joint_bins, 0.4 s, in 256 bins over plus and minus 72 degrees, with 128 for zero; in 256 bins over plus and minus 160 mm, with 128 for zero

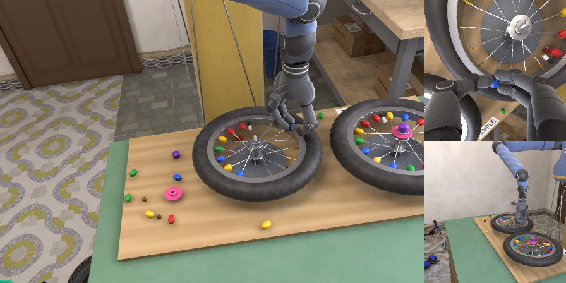R joints 87 17 -118 105 -64 -10 -31, 635 -6 112, 0 -3 -100, -90 -44 1, 4, tips 0 -16 159, 15 8 158, -15 15 161. Torso joints 877. Camera 1360 -312 789, -74 9 -67, 22 97 -11

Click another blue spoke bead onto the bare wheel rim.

128 128 128 128 128 127 128 0 128 128 128 128 128 128 128 128 128 128
